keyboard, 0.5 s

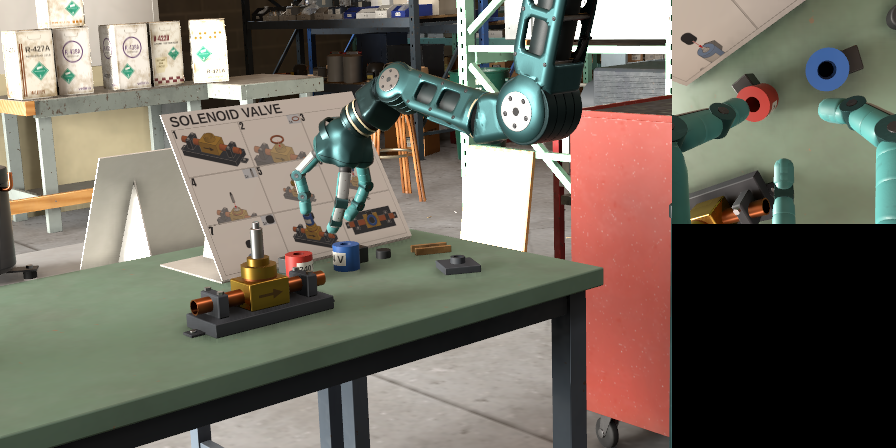R -27 340 1750, -25 95 19, 89 30 -33, 64, tips 0 -40 152, 35 20 152, -35 20 152. Base. Camera 444, -1 20 98, 100 5 0

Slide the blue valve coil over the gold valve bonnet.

> d25 f26 w51 k9 e5 l11
